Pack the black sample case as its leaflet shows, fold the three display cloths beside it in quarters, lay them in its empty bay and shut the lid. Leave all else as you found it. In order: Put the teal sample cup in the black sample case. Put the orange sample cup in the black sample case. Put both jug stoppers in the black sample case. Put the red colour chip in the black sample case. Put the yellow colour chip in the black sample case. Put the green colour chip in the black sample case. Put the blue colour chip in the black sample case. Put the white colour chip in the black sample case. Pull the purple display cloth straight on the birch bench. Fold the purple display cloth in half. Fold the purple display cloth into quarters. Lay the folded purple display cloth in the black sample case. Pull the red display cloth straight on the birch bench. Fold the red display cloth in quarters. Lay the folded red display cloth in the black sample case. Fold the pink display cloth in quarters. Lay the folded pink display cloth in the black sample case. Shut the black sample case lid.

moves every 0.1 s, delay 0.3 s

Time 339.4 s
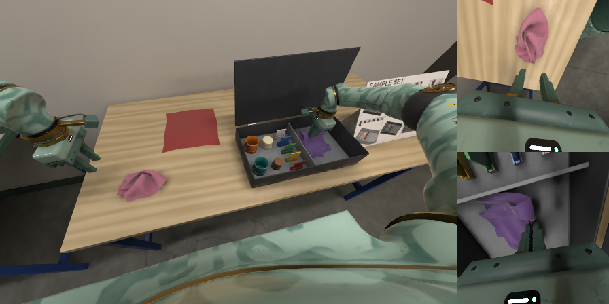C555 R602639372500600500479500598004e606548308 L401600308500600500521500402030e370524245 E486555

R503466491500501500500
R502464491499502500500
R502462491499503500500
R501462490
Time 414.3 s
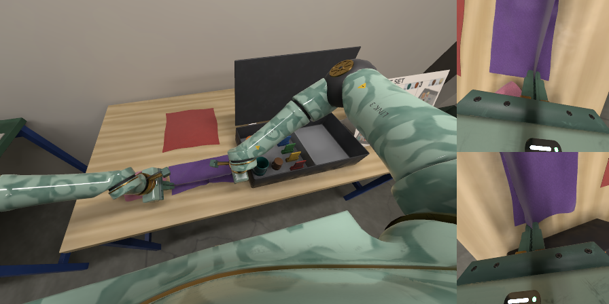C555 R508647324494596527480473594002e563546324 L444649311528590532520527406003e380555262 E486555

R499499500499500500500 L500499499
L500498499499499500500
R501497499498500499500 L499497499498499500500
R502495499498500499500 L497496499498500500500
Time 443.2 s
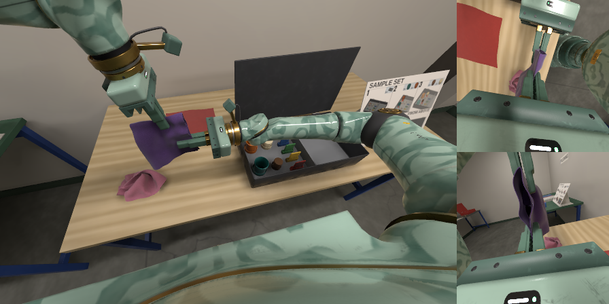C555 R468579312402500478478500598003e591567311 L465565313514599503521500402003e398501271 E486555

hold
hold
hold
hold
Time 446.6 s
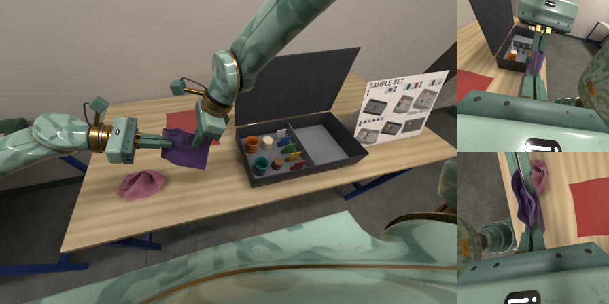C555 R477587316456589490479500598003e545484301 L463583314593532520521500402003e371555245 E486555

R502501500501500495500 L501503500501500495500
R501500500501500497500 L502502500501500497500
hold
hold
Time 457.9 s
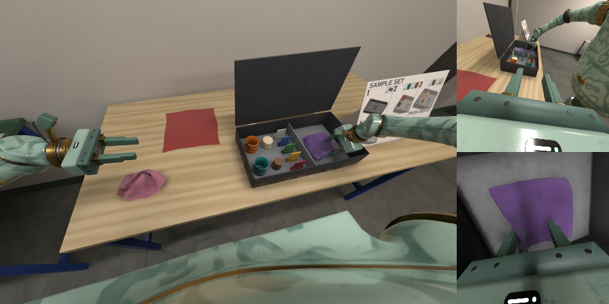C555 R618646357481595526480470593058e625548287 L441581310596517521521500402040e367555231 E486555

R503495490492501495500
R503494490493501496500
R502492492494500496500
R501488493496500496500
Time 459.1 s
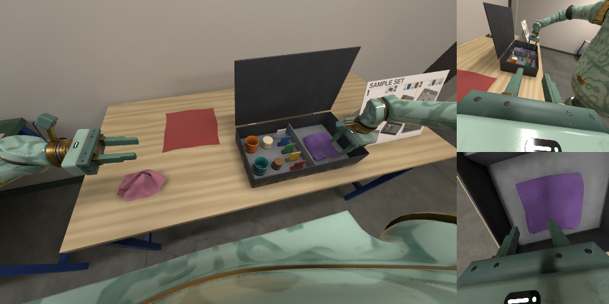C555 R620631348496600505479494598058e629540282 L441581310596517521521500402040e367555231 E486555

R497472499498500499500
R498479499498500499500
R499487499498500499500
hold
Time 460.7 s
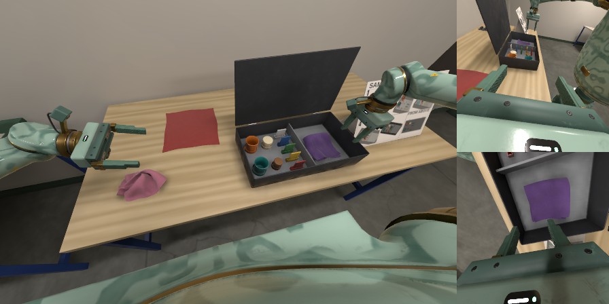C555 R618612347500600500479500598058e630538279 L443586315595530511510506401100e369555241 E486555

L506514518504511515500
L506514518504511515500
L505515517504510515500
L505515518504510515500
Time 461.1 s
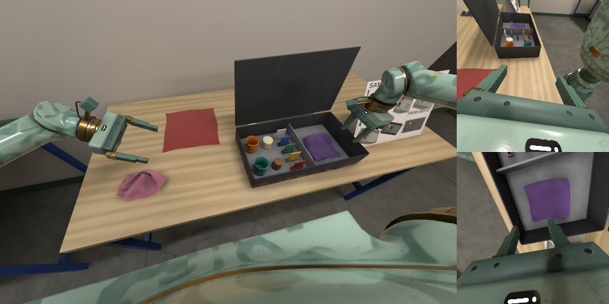C555 R618612347500600500479500598058e630538279 L446592322587549499492512401100e375554255 E486555

L505515518504511515500
L505515518504511515500
L504514518504510515500
L504513519505510515500
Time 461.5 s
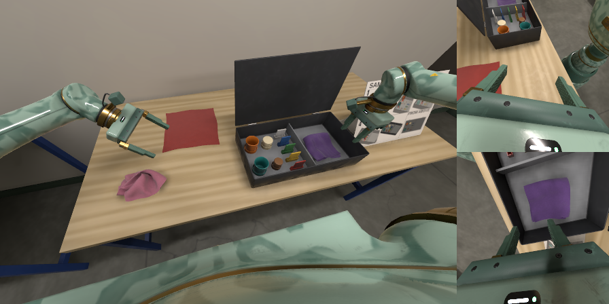C555 R618612347500600500479500598058e630538279 L448599330573567489473514405100e384550269 E486555

L504513519505511515500
L504514519504511515500
L504514519504510515500
L504513519505511514500
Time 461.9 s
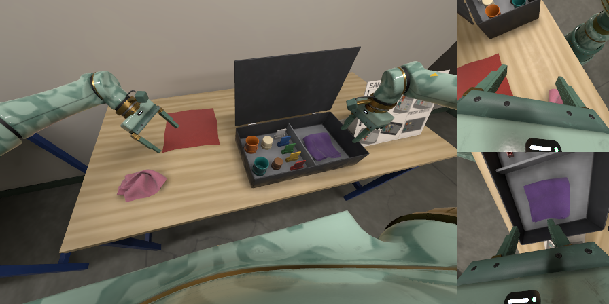C555 R618612347500600500479500598058e630538279 L450605338555582483455512412100e396546280 E486555

L503513518505511514500
L503514518506511514500
L503515517507511513500
L502515516508512511500
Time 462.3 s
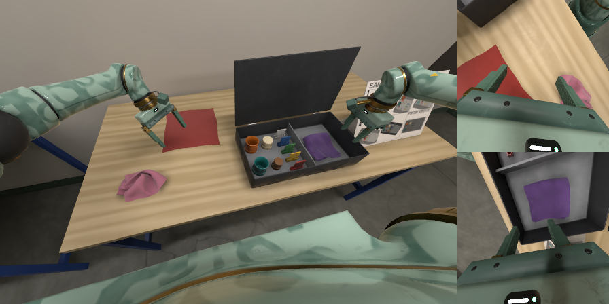C555 R618612347500600500479500598058e630538279 L452611346533592481439506421100e412544289 E486555

L502516515509513509500
L502517514510513508500
L502518512510513507500
L502519512511513506500
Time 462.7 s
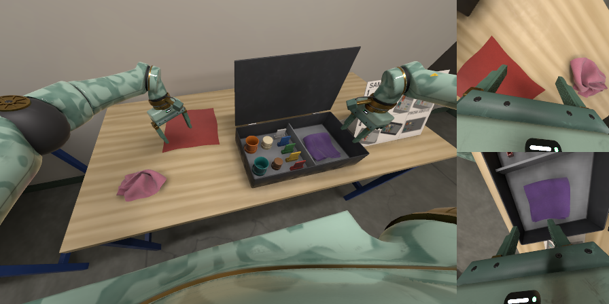C555 R618612347500600500479500598058e630538279 L453618354514598488425503434100e424546293 E486555

L502518512511514506500
L501517512511514506500
L502518512511514506500
L503518511511513506500
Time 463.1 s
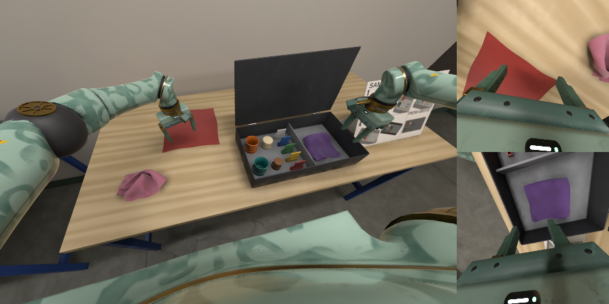C555 R618612347500600500479500598058e630538279 L453626359503600501413504451100e427549293 E486555

L502517510510512505500
L501518509508510504500
L501518509507508504500
L501519506505506503500
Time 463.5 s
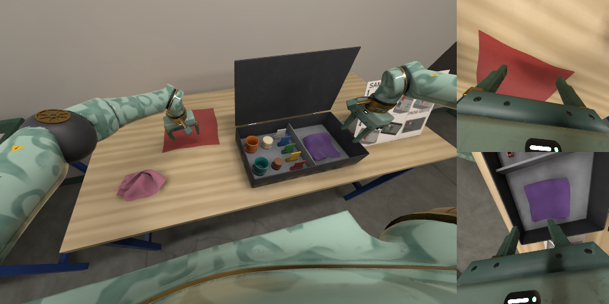C555 R618612347500600500479500598058e630538279 L454634364497599517405502469100e429553293 E486555

L500518504504504502500
L500518503
L500517502
L500513501
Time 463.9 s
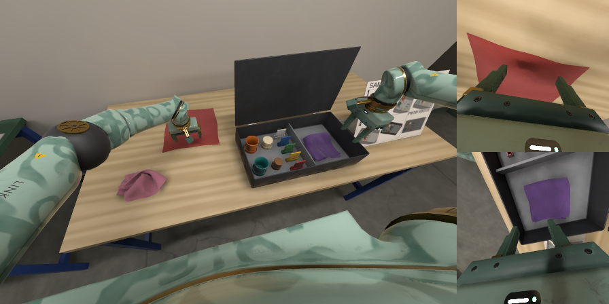C555 R618612347500600500479500598058e630538279 L455642367494597525402500478100e433559292 E486555

L500510501
L499507500
L500504500
L500502500
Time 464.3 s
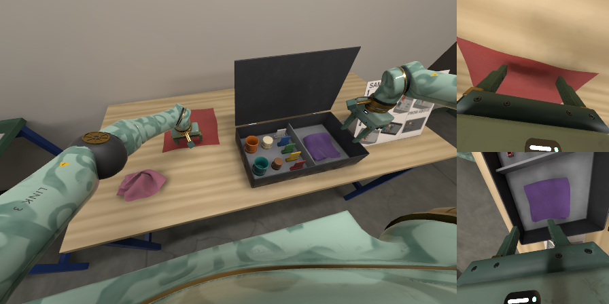C555 R618612347500600500479500598058e630538279 L454648368494597525402500479100e439565291 E486555

hold
hold
hold
L500500500
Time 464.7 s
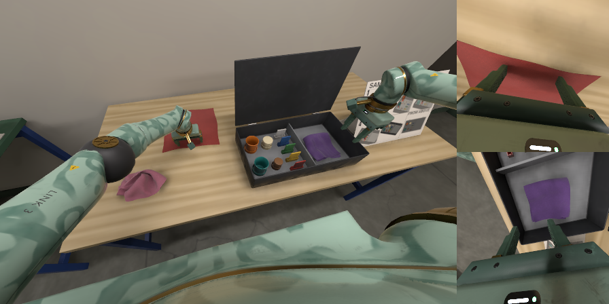C555 R618612347500600500479500598058e630538279 L455650368494597525402500479100e441566290 E486555

hold
L500501500
L499501500
L500501500
L500501500
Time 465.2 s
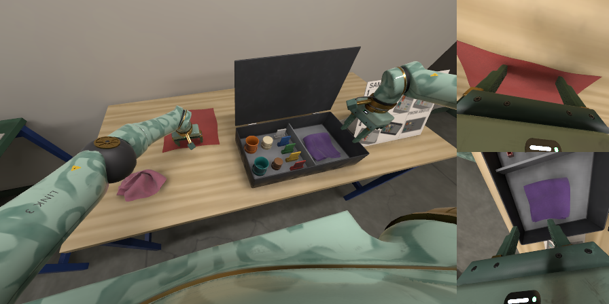C555 R618612347500600500479500598058e630538279 L455650368494597525402500479100e442566290 E486555

L500502500
L500502500
hold
L499500500
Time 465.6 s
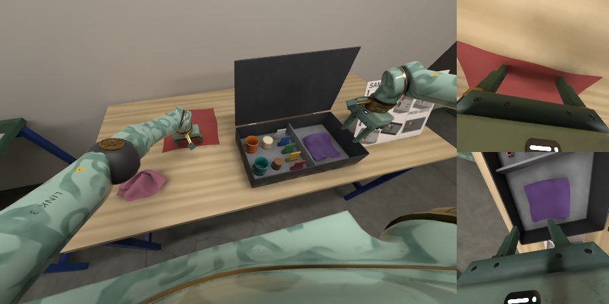C555 R618612347500600500479500598058e630538279 L455651368494597525402500479100e444567290 E486555

hold
hold
hold
L501500498
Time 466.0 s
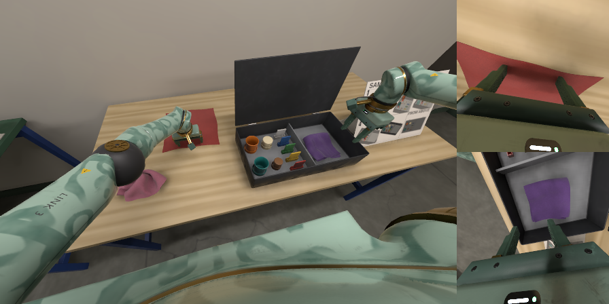C555 R618612347500600500479500598058e630538279 L455651368495597525402500479100e446568289 E486555

L502501497
L503501494
L506502491500501500500
L507503489
L508503487
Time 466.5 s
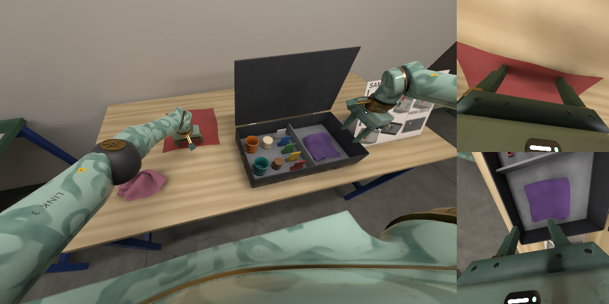C555 R618612347500600500479500598058e630538279 L455651368494597525402500478100e441567290 E486555

L509504486
L509505486
L509505486
L510505486
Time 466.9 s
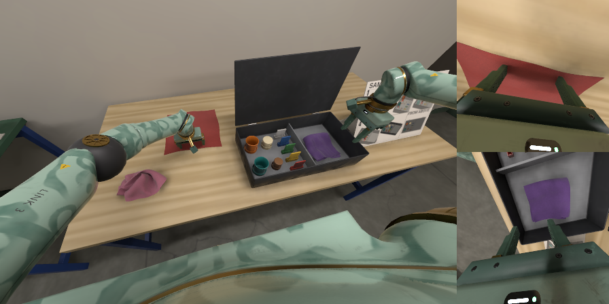C555 R618612348500600500479500598058e630538279 L458651364495596526402500479100e434564291 E486555

L510506486
L509506485
L509506485
L509506485
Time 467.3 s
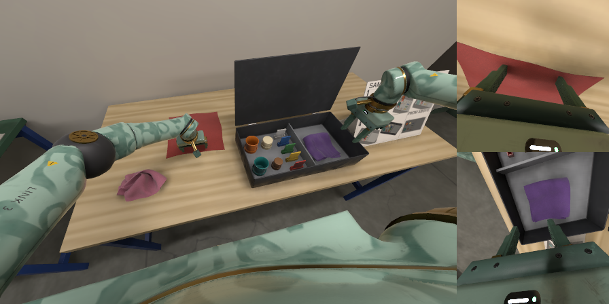C555 R618612348500600500479500598058e630538279 L462651359494596527402500479100e431562291 E486555

L509506486
L507506488
L505506491
L503505493
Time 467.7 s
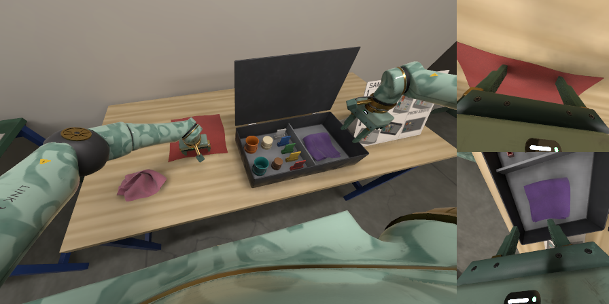C555 R618612348500600500479500598058e630538279 L466651354494596527402500479100e429560292 E486555

hold
hold
hold
L501505496
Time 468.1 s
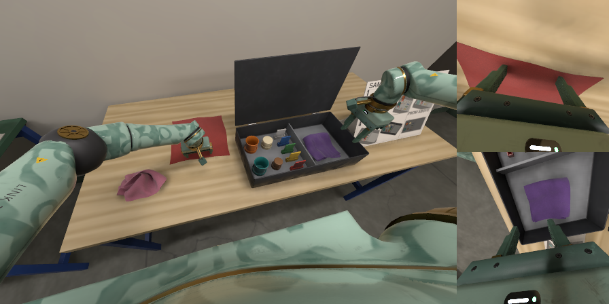C555 R618612348500600500479500598058e630538279 L467651351494596527402500479100e429559292 E486555

L501504494
L502503490
L503503487
L504504484499499500500
L504504482
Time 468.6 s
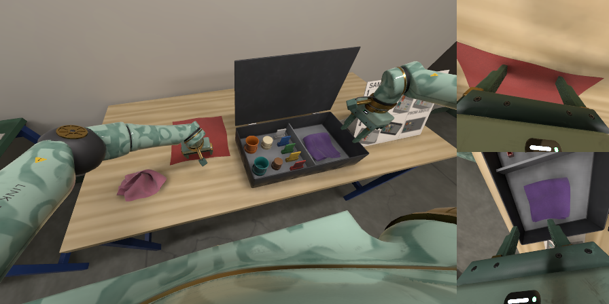C555 R618612348500600500479500598058e630538279 L468651350495596526402500479100e428559292 E486555

L504505480
L504505479
L505506479498499500500
L505506479
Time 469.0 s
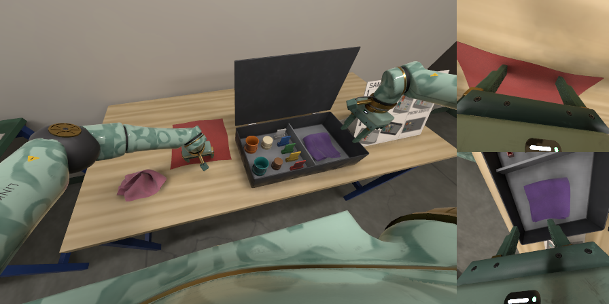C555 R618612348499600500479500598058e630538279 L469651344494596526402500478100e425557291 E486555

L505506478
L504506478
L504507479499499500500
L505506479
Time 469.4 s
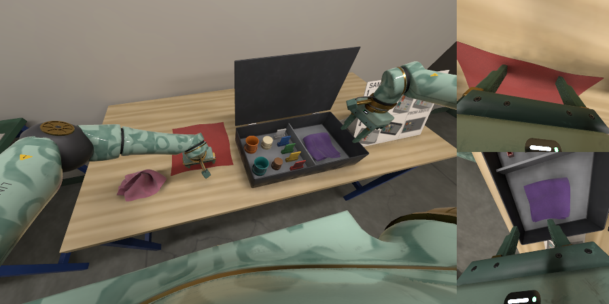C555 R618612348500600500479500598058e630538279 L471651336494596526403500478100e423556291 E486555

L505506478498499500500
L505507478
L504507478
L504507478
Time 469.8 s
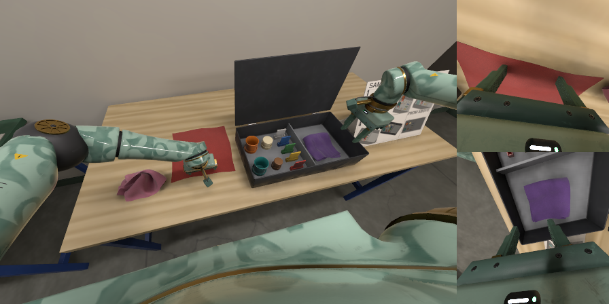C555 R618612348500600500479500598058e630538279 L474651328494596526403500477100e423555291 E486555

L504507479498499500500
L504506480
L503506484
L502506489
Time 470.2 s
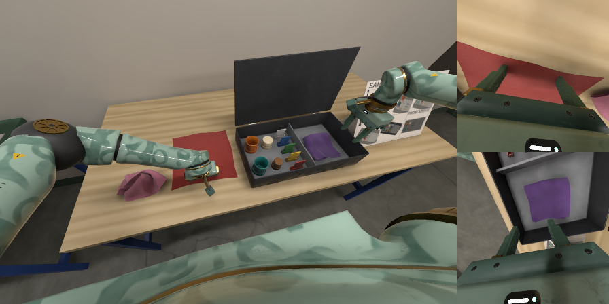C555 R618612348500600500479500598058e630538279 L476651320494597525403500476100e422555291 E486555

L501506492499500500500
hold
hold
hold
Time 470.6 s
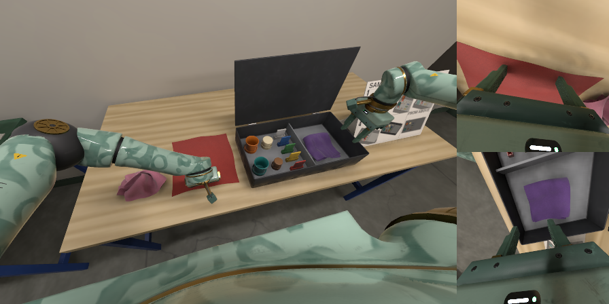C555 R618612348500600500479500598058e630538279 L477651316494597525403500475100e422555291 E486555

R497499500500500500503 L500504497
R495499499 L499502498
R490498499 L499498499
R485498498 L498493499500499500500
R478498497 L497489501500497500500
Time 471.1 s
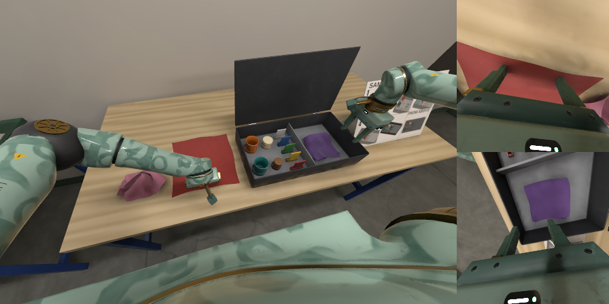C555 R617612347499600500479500598061e630538279 L477651315494597525403500475100e422555291 E486555

R475498497 L496488502499496500500
R482498498 L497492501499497500500
hold
R500500499500500500500
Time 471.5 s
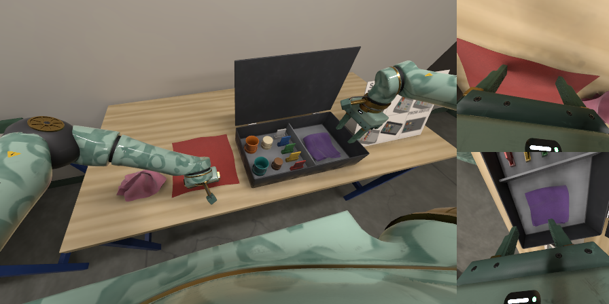C555 R610611347500600500479500598061e630537280 L476648315493597524404500472100e421552291 E486555

hold
R497500499 L500499500500499500460
R482499498 L496495501500496499500
R466499497e495495511 L492490503499492499500
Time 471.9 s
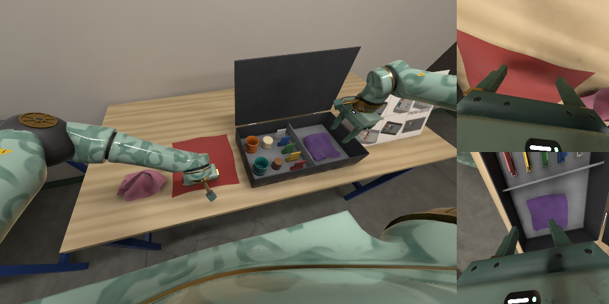C555 R607611346500600500479500598061e630537280 L475646315493597523404500471100e420552291 E486555

R455499497 L488490504498488499500
R452499497 L486492504498485498500
R451500496500500500500 L485493505498484498500
R450499496 L484494505497483498500
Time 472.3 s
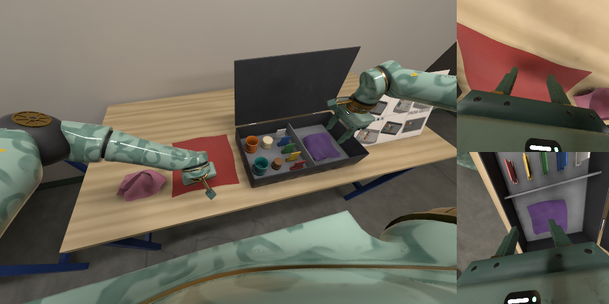C555 R597611346500600500479500598061e627536285 L473644316492597521407500463060e418550291 E486555

R450499496 L485494505497483498500
R450500497 L485494505498483498500
R450500497e475494527 L485493505498484498500
R450500496 L485494505498484498500
